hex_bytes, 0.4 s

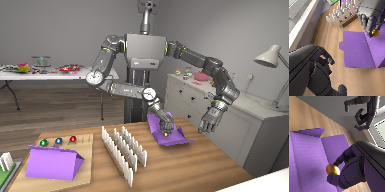R 134 389 554, 3 96 -27, 83 -17 -54, 10, tips 13 24 105, 13 55 105, 5 38 53, -9 36 47, -18 35 43. L 286 338 508, -4 100 5, 73 0 68, 31, tips 12 -9 91, 13 -69 91, 5 -37 62, -9 -33 56, -18 -33 50. Base. Camera 424, 2 35 94, 100 -7 0

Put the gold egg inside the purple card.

81E7E087D800800800FFF8008008008008008008008008008008008008008008008008008008008008009D4800800800800800800800800800800800800800800800800800800
